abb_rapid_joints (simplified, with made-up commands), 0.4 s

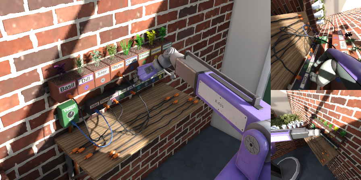R joints 26 89 150 48 -69 -127, 753 -189 188, 61 -14 -78, 21 98 -1, 7, tips 15 29 122, 15 66 123, 6 36 87, -9 32 78, -18 32 70. Torso joints 709. Base. Camera -41 696 878, 58 -62 -53, -73 -68 0
MoveAbsJ [25.6,88.8,150.1,48.2,-69.0,-127.4], v10, fine, tool0;
g_MoveTo 6.5;
Set_thumb [14.7,29.3,121.9];
Set_index [15.3,65.6,122.7];
Set_middle [6.4,36.1,86.7];
Set_ring [-9.1,31.5,78.5];
Set_little [-18.2,32.4,69.9];
Set_torso [709.2];
Set_base [0.0,0.0,0.0];

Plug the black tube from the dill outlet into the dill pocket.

MoveAbsJ [16.0,96.4,49.9,34.6,-56.4,-103.7], v1500, fine, tool0;
g_MoveTo 6.8;
Set_thumb [14.9,29.4,121.9];
Set_index [15.3,65.9,123.2];
Set_middle [6.4,36.1,87.2];
Set_ring [-9.1,31.4,78.0];
Set_little [-17.8,32.4,69.9];
Set_base [0.1,0.0,0.0];
